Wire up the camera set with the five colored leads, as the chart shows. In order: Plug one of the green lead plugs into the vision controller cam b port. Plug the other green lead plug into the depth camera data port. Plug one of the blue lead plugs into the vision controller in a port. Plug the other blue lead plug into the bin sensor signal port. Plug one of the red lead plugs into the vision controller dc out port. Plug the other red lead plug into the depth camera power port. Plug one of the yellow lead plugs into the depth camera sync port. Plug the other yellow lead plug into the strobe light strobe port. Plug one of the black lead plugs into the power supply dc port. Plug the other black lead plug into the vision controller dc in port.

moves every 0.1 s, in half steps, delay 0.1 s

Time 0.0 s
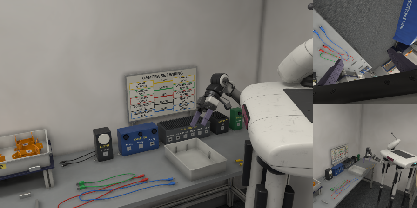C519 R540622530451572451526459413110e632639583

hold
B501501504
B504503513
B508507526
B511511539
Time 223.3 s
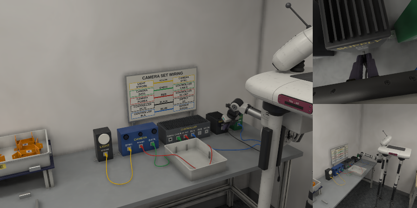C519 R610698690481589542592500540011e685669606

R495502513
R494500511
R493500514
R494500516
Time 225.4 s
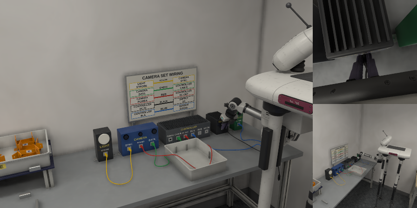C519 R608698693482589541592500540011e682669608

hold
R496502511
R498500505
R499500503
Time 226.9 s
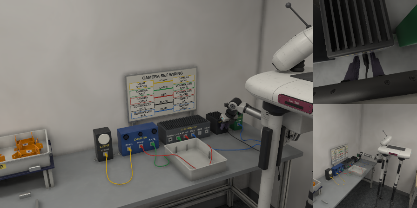C519 R608698693481589542592500540026e682668608

R501490497
R503468492
R514450476
R528444455497498499500e532474484
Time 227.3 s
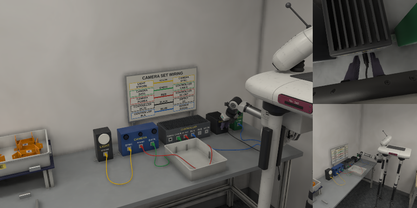C519 R608695692481589542591500540026e683667608

R540454436495498498500
R548474422493498499500
R553492413493498499500e552510440
R557500411492498497500e550510436
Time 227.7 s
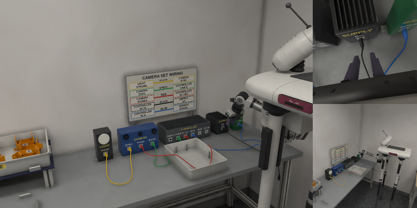C519 R615686681482590540591500541026e692665601

R559502410492500497500e548512431
R556502409490498498500e544512428
R556502409490498498500e541512425
R557502411492498497500e539514419
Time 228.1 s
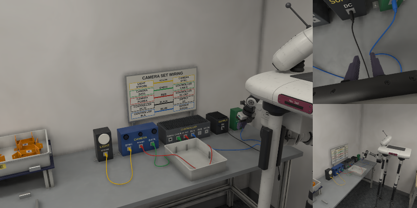C519 R627685662483592536591500542026e702667586

R557504411492498497500e534516415
R557508411490498498500e531506412
R552520416490498498500e536486403
R547538424490498498500e527492403
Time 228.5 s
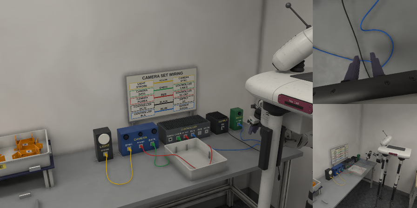C519 R641686641485594530590501544026e710670568

R538548442492498497500e512512418
R523546463e501520443
R511532480496500500500
R503514492497500499500
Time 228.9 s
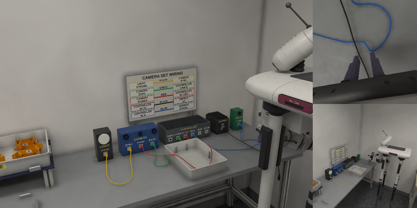C519 R649695629486596525589501545026e714671551

hold
R500500500
hold
R496510495500496500494
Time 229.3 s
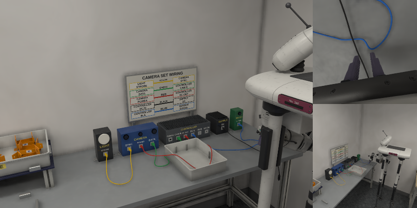C519 R650697627486596524589501545026e713672549

R486528489500490500500
R481540487500488500500
R484538488500490500500
R490532491500494500500
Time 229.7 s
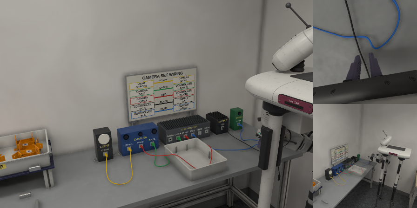C519 R648701626485596523587502549020e712674547

R496528495
R499522498
hold
hold
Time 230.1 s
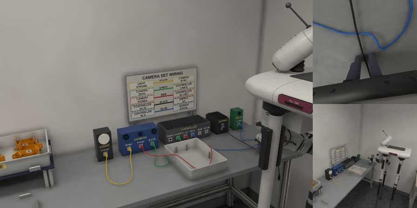C519 R646708624484596523585501552020e711677545

R498500501500498500480
hold
R500500500
hold
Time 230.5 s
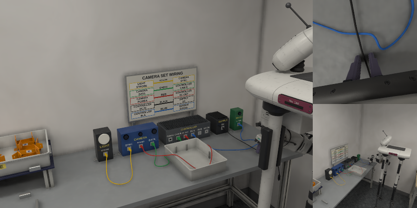C519 R646708624484596523585501553020e711678545

hold
hold
hold
hold
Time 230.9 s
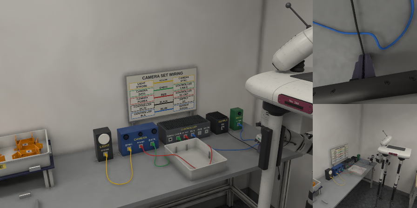C519 R646708624484596523585502553003e711677545

hold
hold
hold
R500484515
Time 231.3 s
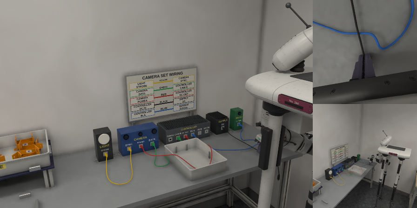C519 R646708624484596523585501553003e711677545

R499466531503502501500
R498448549505502502500
R499436562505500502500
R500430568507498501500e506458567
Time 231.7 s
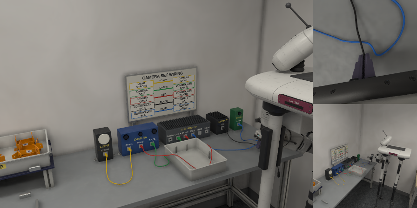C519 R646702631484596524585501552003e712675552

R502430574508498503500e502456565
R509438579508496503500e496462561
R518452584505492502500e494468555
R530470587505490502500e491474548
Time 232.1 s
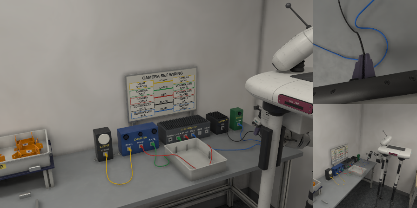C519 R646687646481594528584500554003e712666567

R538486586505486502500e490484537
R547510571503484501500e493494523
R552532553502484499500
R554550537501486497500
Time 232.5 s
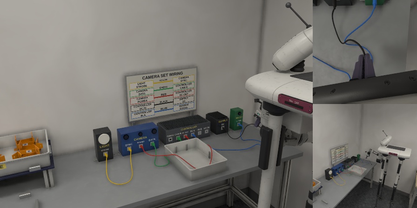C519 R654683664477593528578501562003e710662575

R552558527498486496500
R551562521498486496500
R549560517499486498500
R543548514499488498500
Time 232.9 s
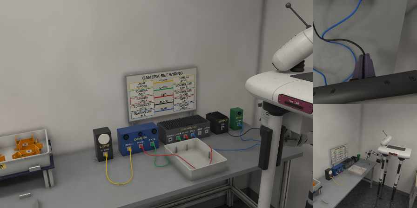C519 R665695671475594525571500571003e709666575

R531536510499492498500
R515520504499496498500
hold
hold
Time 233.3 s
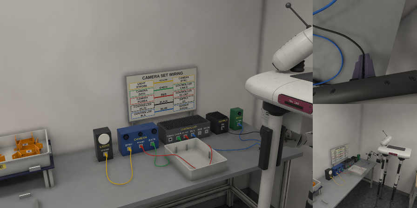C519 R671703674474594523566500575003e708669575

hold
R501500502500500500521
hold
hold
hold
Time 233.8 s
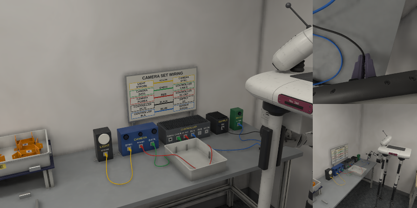C519 R672703674474594523566500575012e708669575

hold
hold
R499486498e504488500
R499462498e508476503
